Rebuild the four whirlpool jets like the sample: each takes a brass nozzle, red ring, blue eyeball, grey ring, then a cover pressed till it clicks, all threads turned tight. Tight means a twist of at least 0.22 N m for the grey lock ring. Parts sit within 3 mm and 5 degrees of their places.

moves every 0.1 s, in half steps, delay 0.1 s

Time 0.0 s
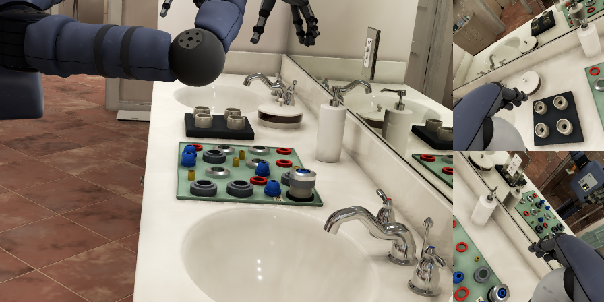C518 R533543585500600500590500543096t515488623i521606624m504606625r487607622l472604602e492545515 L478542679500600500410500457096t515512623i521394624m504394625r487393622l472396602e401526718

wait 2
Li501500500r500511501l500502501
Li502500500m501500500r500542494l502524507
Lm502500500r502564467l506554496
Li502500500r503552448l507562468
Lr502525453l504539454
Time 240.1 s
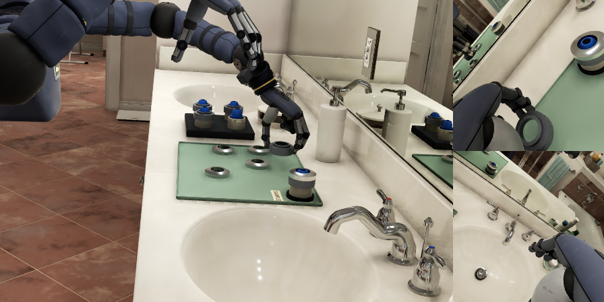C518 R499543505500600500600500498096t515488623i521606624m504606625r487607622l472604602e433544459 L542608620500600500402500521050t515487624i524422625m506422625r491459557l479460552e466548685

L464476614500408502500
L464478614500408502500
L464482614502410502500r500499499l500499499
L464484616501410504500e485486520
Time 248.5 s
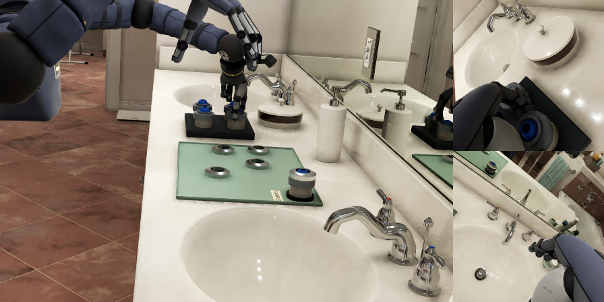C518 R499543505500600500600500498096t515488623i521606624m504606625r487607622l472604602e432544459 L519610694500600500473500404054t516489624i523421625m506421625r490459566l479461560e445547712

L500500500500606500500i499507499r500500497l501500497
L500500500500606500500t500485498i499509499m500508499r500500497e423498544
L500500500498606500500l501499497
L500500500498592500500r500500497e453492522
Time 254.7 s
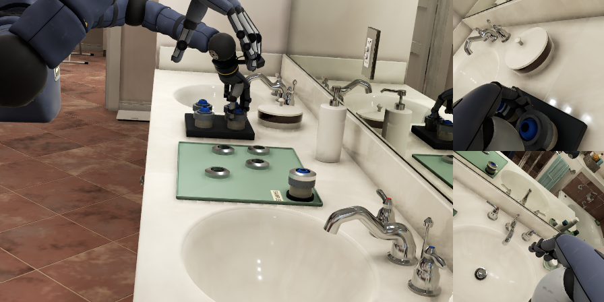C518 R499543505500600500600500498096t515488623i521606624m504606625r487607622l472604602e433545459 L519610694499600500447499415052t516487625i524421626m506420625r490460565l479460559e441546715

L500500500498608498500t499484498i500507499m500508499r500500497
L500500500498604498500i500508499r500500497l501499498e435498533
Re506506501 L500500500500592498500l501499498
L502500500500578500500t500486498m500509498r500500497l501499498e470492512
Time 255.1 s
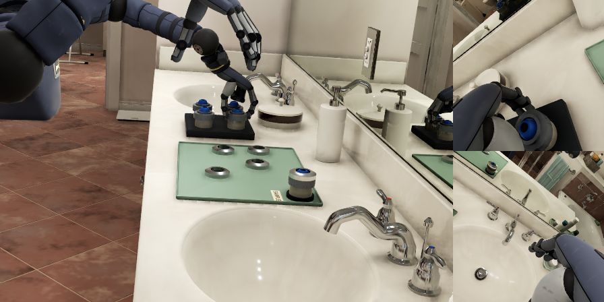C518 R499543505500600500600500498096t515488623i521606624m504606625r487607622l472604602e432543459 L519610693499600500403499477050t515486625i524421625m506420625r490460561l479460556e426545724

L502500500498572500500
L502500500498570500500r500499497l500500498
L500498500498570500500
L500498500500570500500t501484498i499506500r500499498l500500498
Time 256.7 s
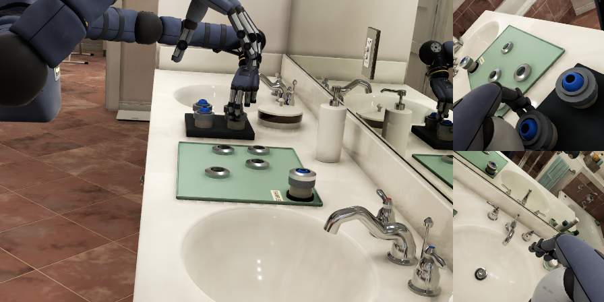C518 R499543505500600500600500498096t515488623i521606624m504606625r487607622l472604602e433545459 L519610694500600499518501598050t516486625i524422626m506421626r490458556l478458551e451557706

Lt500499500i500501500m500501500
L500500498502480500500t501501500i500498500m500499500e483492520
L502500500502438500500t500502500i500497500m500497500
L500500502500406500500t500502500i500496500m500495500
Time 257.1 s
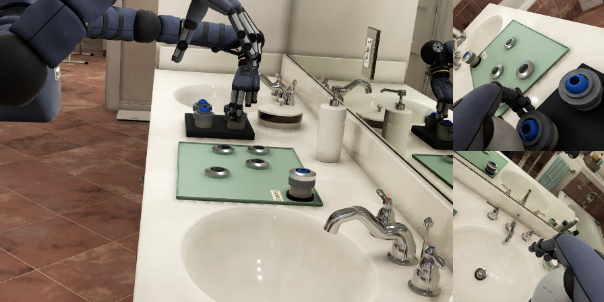C518 R499543505500600500600500498096t515488623i521606624m504606625r487607622l472604602e433544459 L519610693500600501507499600054t516489625i524421626m506421626r490458556l478458551e449556707

L496500501500394500500
L496498501500398498500t501501500m500498500e411488558
L500498500498406498500t500500499i500498500r500500503l501502502e429468543
L502498498498414498500t500499500i500499500r500501504l501502503
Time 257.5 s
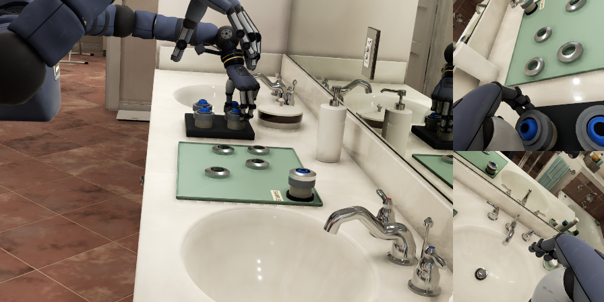C518 R499543505500600500600500498096t515488623i521606624m504606625r487607622l472604602e433544459 L519610694499600501438499578059t516491625i524417626m506416626r490458556l478458551e431555721

L500500498500420500500t499499500r500502507l501502506
L500500500500426500500l500501505
L500500502500428500500r500500504
L500500500500428500500r500500502l500500502e496478501
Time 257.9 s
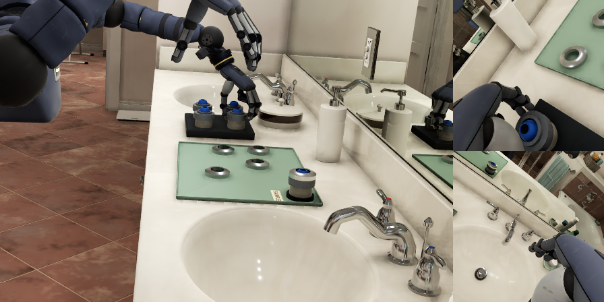C518 R499543505500600500600500498096t515488623i521606624m504606625r487607622l472604602e433545459 L519610693499600500405499532059t515490624i524417626m506416626r490460563l479461557e422549726

L500500500500428500500r500500502l500500502
L502498500500428498500
L500500500500416500500r500500502
L502500502500402500500e552496475
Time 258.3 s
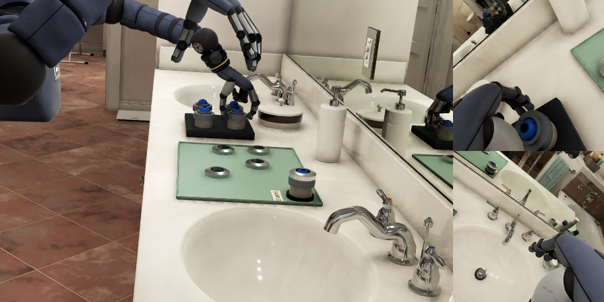C518 R499543505500600500600500498096t515488623i521606624m504606625r487607622l472604602e433544459 L519610694500600500402500478058t515490624i524417626m506416626r490459565l478461559e423547725

L502500502500394500500
L502498500502392500500
L500500500502390502500e583504443
L498502500500392502500
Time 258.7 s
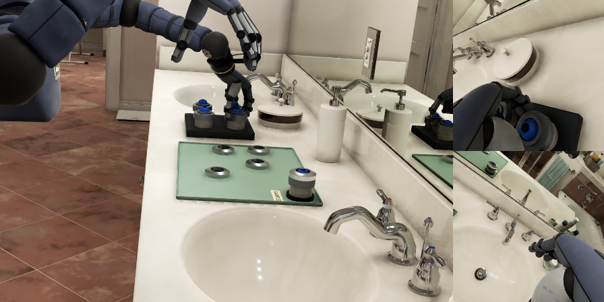C518 R499543505500600500600500498096t515488623i521606624m504606625r487607622l472604602e433544459 L519610694500600500445500416058t515490624i524417626m506416626r490459566l478461559e436547719

L498500500500392500500
L498502500502394502500e568514435
Re502502500 L498500498502428502500
L500498498500470502500
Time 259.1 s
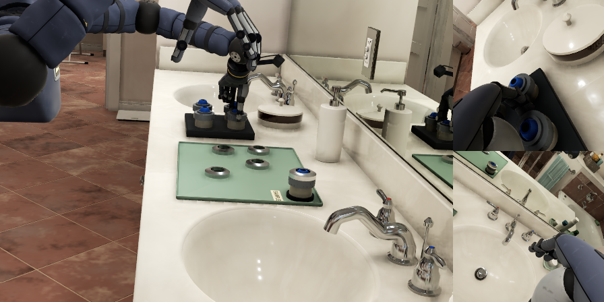C518 R499543505500600500600500498096t515488623i521606624m504606625r487607622l472604602e433545459 L519610694500600500519500402058t515490624i524417626m506416626r490459566l478461559e451549706

hold
hold
hold
hold
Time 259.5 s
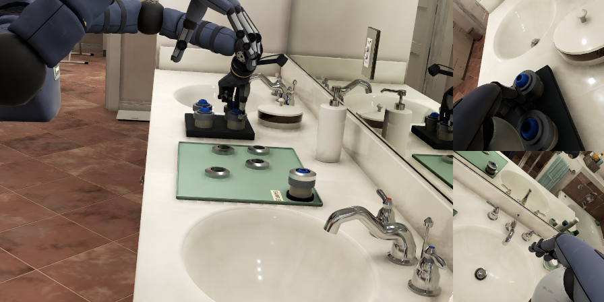C518 R499543505500600500600500498096t515488623i521606624m504606625r487607622l472604602e433544459 L518610694500600500525500403058t515490624i524417626m506416626r490459566l478461559e454549703

Lt500495500i499505500m500505500
L500500500500508500500
L500500502500544500500t500495500i500505500m500505500
L500500502500584498500t500498500i500501500m500501500
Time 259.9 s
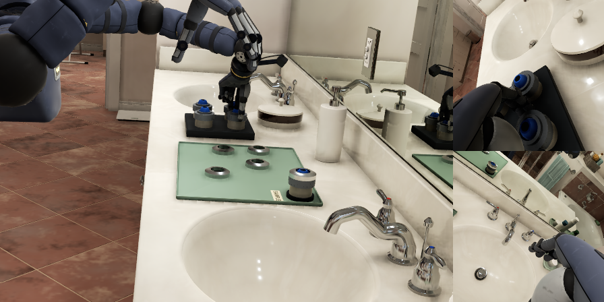C518 R499543505500600500600500498096t515488623i521606624m504606625r487607622l472604602e433544459 L519610694499600500519500402053t515487624i524420626m506419626r490459566l478461559e453549704

L500500500500604498500t500493500i500503500m500503499r500500499l501500499
L500500500500606500500t500486498i499505499m500506498r500500497l501500497
L500500500500606500500t500484498i499506499m500507498e424488556
L500500500498608500500t499484498i499507499m500508498r500500497
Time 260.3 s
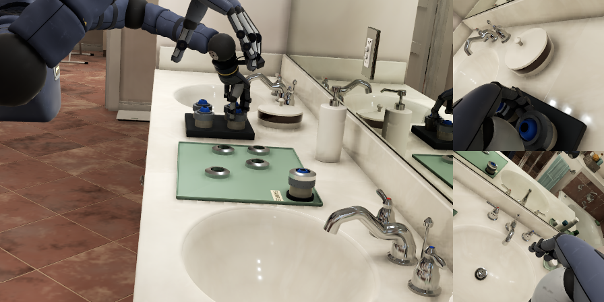C518 R499543505500600500600500498096t515488623i521606624m504606625r487607622l472604602e433544459 L519610694500600500447500415051t516486625i524421625m506420625r490459564l479461558e441548715

L500500500498608500500r500500497l501500498
L500500500498606500500l501499498e435494531
L500500502498594500500r499500497l500499498
L500500502498580500500r499500497l500500498
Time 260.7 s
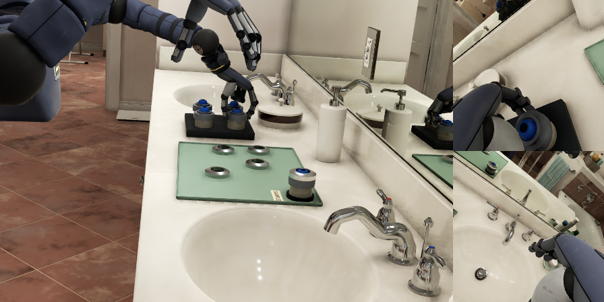C518 R499543505500600500600500498096t515488623i521606624m504606625r487607622l472604602e433544459 L519610693499600500403499478050t516486625i523421625m506420625r491459561l480460555e426546724

L500500500498574500500e483498506
L502500502498570498500r500499497l500499498
L502500502498570498500
L502500500500570500500
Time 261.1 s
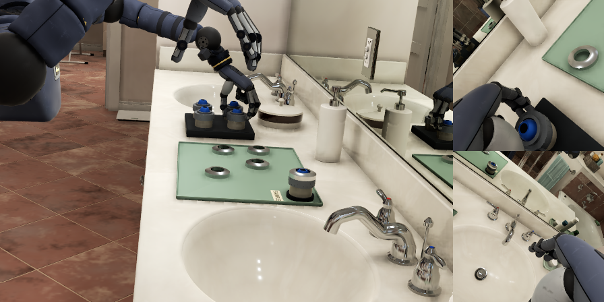C518 R499543505500600500600500498096t515488623i521606624m504606625r487607622l472604602e433544459 L519610693500600500405500531050t516486625i523421625m506421625r490459558l479460553e422546726

L502500500500576500500m500508499r500499499l500499499e526538487
L502500500500582500500e539554479
L502500500498590500500
L502500500498600500500t498484498r500499499
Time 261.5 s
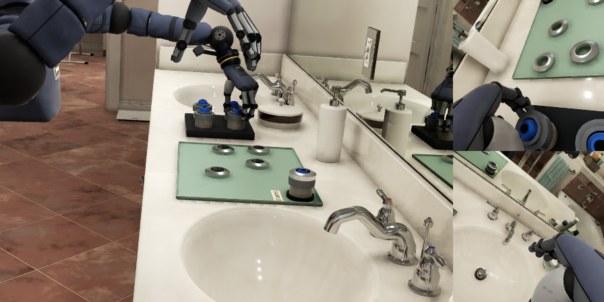C518 R499543505500600500600500498096t515488623i521606624m504606625r487607622l472604602e433544459 L519610693500600501437499578050t516486625i523421625m506421625r490458557l478458551e427554723

L502500500500606500500
L500500498500608500500
L500500498500586502500e587490425
L501500496500544502500
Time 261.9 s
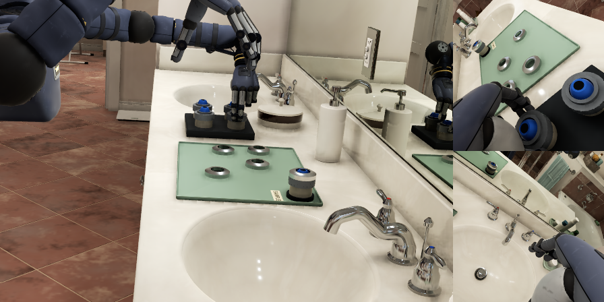C518 R499543505500600500600500498096t515488623i521606624m504606625r487607622l472604602e433544459 L519611694501600500508500600050t516486625i523421625m506421626r490457556l478458551e445558711

hold
L500498498
hold
hold
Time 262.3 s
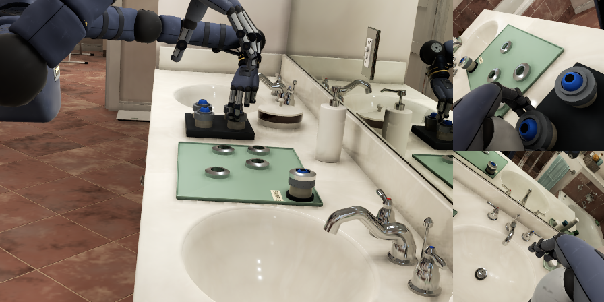C518 R499543505500600500600500498096t515488623i521606624m504606625r487607622l472604602e433545459 L518611694501600500519500598050t516486625i523421625m506421626r490457556l478458551e450556706

Lt498492499i500503500m500504499
L502500498500492502500t500499500i500499500m500500501
L502500498500456500500t500501500i500498500m500498500
L502500498502416500500t500502500i500497500m500497500
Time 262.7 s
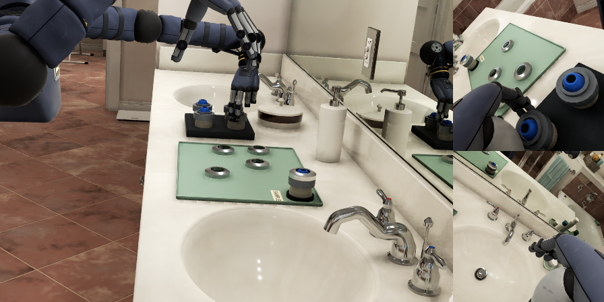C518 R499543505500600500600500498096t515488623i521606624m504606625r487607622l472604602e433545459 L519611693500600500513500599053t516488625i524421625m506420626r490457556l478458551e450556706

L498500500500396500500t500502500i500497500m500496500e402494577
L496500499498394500500m500497500
L496498499498402500500e423476548
L500500498498410500500r500501502l500501501
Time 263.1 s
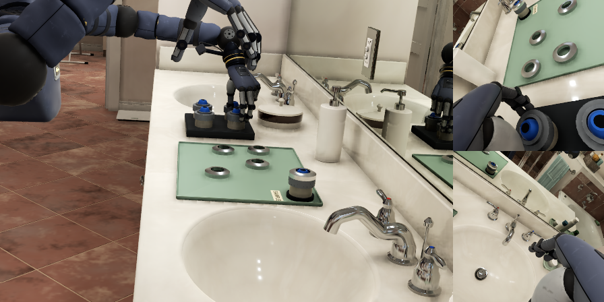C518 R499543505500600500600500498096t515488623i521606624m504606625r487607622l472604602e433544459 L519611694500600500443499582058t516490625i524417625m506417626r490457556l478458551e432555720

L502500498500418500500r500503503l501503503
L500500500500424500500t499500500r500502506l501502505
L500498500500428498500
L498500500500428500500r500500503l500500503e495476505
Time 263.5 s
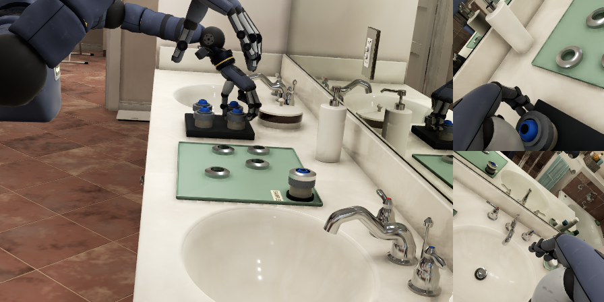C518 R499543505500600500600500498096t515488623i521606624m504606625r487607622l472604602e433544459 L519611693499600500407499536059t515490625i524417625m506416626r490460561l479461555e423550726

L500500500500428500500r500500502l500500503
L502500500500428500500r500500502l500500502e517486492
L502500500500422500500r500500502l500500502
L502500502500408500500r500500502
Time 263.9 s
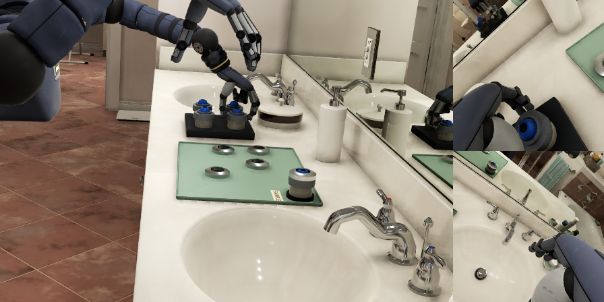C518 R499543505500600500600500498096t515488623i521606624m504606625r487607622l472604602e432544459 L519611693499600500401499484059t515490625i524417625m506416626r490460564l478461558e423547725

L502500502500396500500r500500502e559498470
L500498500500392500500
L500498500502390500500
L500500500502390502500e581506441
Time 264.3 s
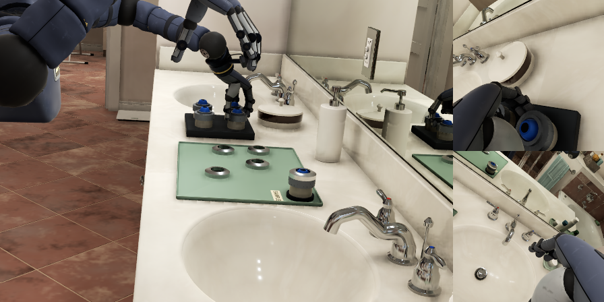C518 R499543505500600500600500498096t515488623i521606624m504606625r487607622l472604602e433545459 L519610694500600499439500421059t515490625i524417625m506416626r490460566l478461559e435546720

L498502500500392502500
L498500500500392502500
L496502499500412502500t500499500
L498502498502454502500e526504469
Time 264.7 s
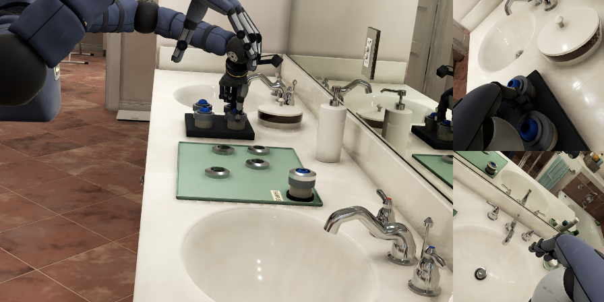C518 R499543505500600500600500498096t515488623i521606624m504606625r487607622l472604602e433544459 L519610694500600500513500401059t515490625i524417625m506416626r490460566l478461559e450549707

Re500500500
hold
hold
hold
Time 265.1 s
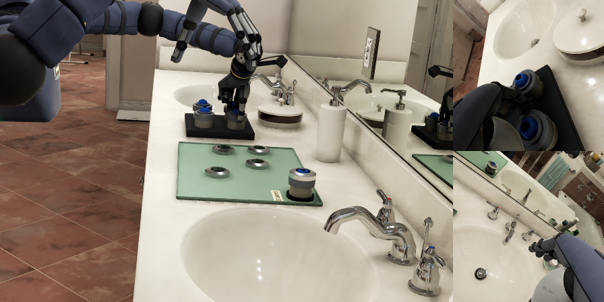C518 R499543505500600500600500498096t515488623i521606624m504606625r487607622l472604602e433544459 L518611694500600500525501403058t515490625i524417625m506416626r490460566l478461559e454551703

hold
L500500500t500497500i500503500m500504500
L500500500498508500500t500496500i500505500m500506500
L500500500498544500500t500496500i500505500m500506499
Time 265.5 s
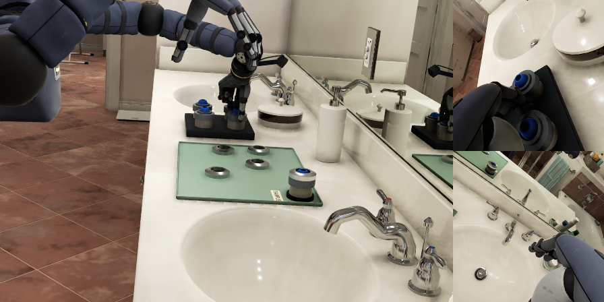C518 R499543505500600500600500498096t515488623i521606624m504606625r487607622l472604602e433544459 L519611694499600500524500403055t515489625i524418625m506418626r490460566l478461559e454550703

L502500502500584498500t500501500i500505500m500501499e455480550
L500500502500602498500t500496500i500502500m500503499
L498498500500606500500t500489499i499503500m500505499r500500497l501500498
L498500500500608500500t500483498i499504500m500507499e421490558
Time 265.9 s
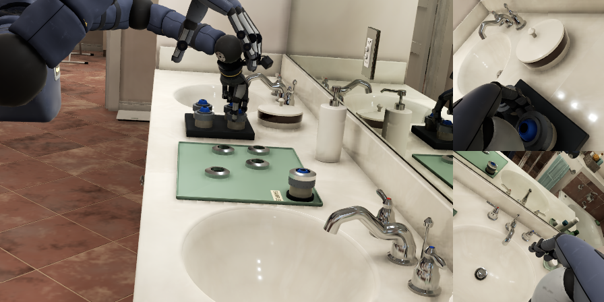C518 R499543505500600500600500498096t515488623i521606624m504606625r487607622l472604602e433544459 L519611694500600500464500407052t516488625i524421626m506421625r490460566l478461559e445548712

L500500500500608500500t499485498i499506499r500500497l501499497
L500500500498606500500t499484498i500508499m500509499r500500497
L500500500498604500500m500509498r500500497l500500498e437496532
L500500502498592500500t499485498r500500497l500500498
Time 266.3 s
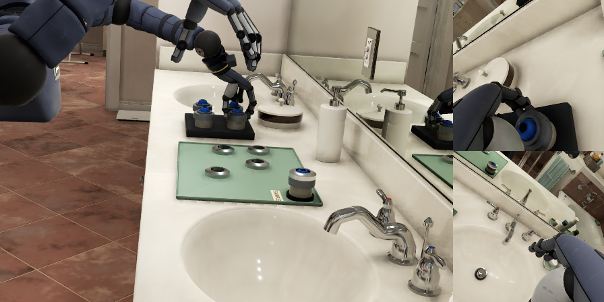C518 R499543505500600500600500498096t515488623i521606624m504606625r487607622l472604602e433544459 L519611693499600500408499460050t516486625i524421625m506421625r490460562l479460556e429547723

L500500502498578500500r500500497l500500498e470492512
L500500502498572500500
L502500502498570500500i499507499r500499497l500499498
L502498502498570500500
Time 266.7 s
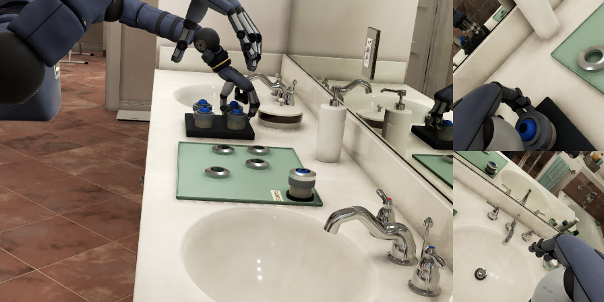C518 R499543505500600500600500498096t515488623i521606624m504606625r487607622l472604602e432544459 L519611693499600500402499518050t516487625i524422625m506421625r491460559l479460554e422545726

L502498500500570500500
L502498500500574500500r499499499l500499498e522534489
L502498500500582500500e535552481
L502500500498590500500
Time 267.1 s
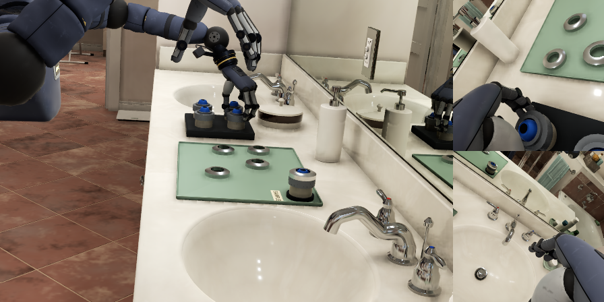C518 R499543505500600500600500498096t515488623i521606624m504606625r487607622l472604602e432544459 L519611693500600501425499566050t516487625i524422625m506422625r490459557l478459551e425550725

L502500500498598500500r500498499
L502500500500606500500
L500500500500608502500
L500498498500588502500e591492424
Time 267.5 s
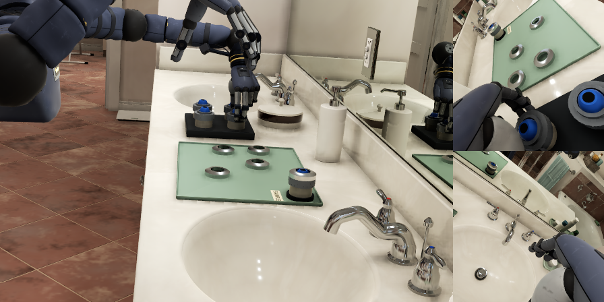C518 R499543505500600500600500498096t515488623i521606624m504606625r487607622l472604602e433545459 L519611694501600500488500599050t517487625i524422625m506421625r490457556l478458551e439557716

L500498498500546502500t497485498
hold
hold
L500498498500502500500
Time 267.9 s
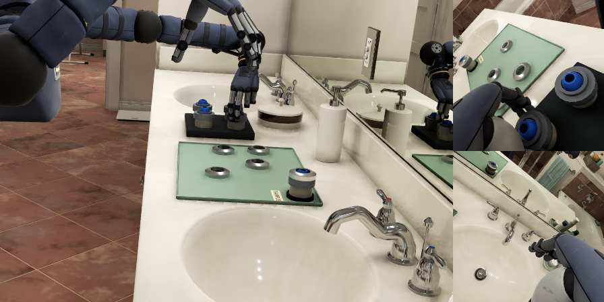C518 R499543505500600500600500498096t515488623i521606624m504606625r487607622l472604602e433544459 L518611694500600500518500598050t516487625i524422625m506422625r490457556l478458551e450556706

L502498498
hold
hold
L500500500
hold
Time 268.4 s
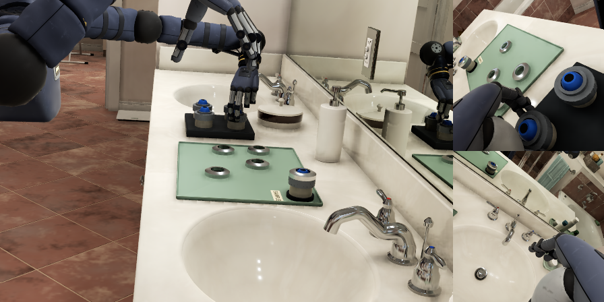C518 R499543505500600500600500498096t515488623i521606624m504606625r487607622l472604602e433544459 L518611694501600500519500598050t516487625i524422625m506421625r490457556l478458551e450556706

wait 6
Lt498489499i500505500m500506499
L502498498500492502500t499496500i500502500m500502500
L502498498502456502500t500501500i500499500m500499500
L502500498502416500500t500502500i500498500m500498500
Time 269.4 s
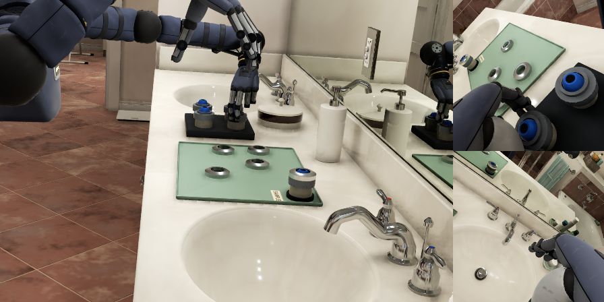C518 R499543505500600500600500498096t515488623i521606624m504606625r487607622l472604602e433544459 L519611693500600500513500599052t515488625i524422626m507421625r490457556l478458551e450556706

L500500500500396500500t500503500i499496500m500496500e405496576
L498498502498394500500
L498498500498402498500i500498500e418478549
L500500498500412498500t500500499i500498500r500501502l500501501
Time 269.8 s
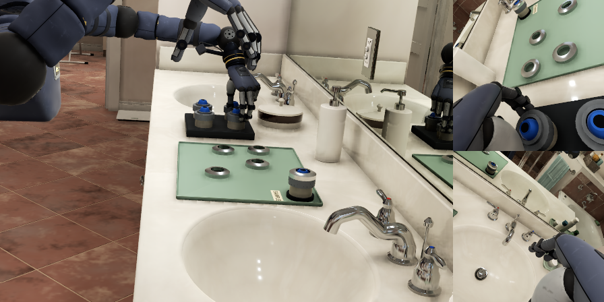C518 R499543505500600500600500498096t515488623i521606624m504606625r487607622l472604602e433544459 L519611694499600501451499587058t515491625i524418626m507418625r490457556l478458551e432556720

L500500498500418500500t500499500i500499500r500502506l500502505
L500500500498424500500r500502504l500502504e472474514
L500500502498428500500r500501507l501501506
L500500502500428500500r500501505
